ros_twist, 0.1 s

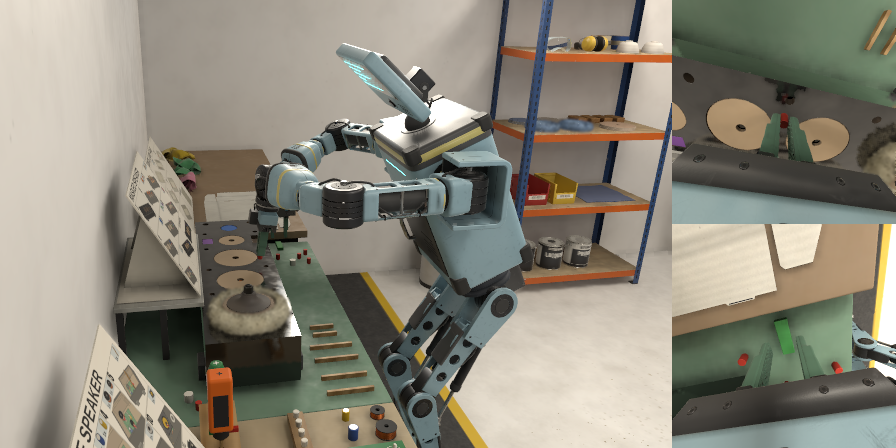R 429 -418 51, 0 0 -100, -100 0 0, 34. L 545 25 177, 15 0 -99, 0 100 0, 12. Base. Camera 731 1609 835, -23 -91 -34, -97 23 3

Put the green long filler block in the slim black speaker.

right_twist: {linear: {x: -0.001, y: -0.001, z: -0.015}, angular: {x: 0.00, y: 0.00, z: 0.00}}
right_gripper: {position: 0.034}
left_twist: {linear: {x: 0.000, y: 0.000, z: 0.000}, angular: {x: 0.00, y: 0.00, z: 0.00}}
left_gripper: {position: 0.000}
cmd_vel: {linear: {x: 0.000, y: 0.000}, angular: {z: 0.00}}
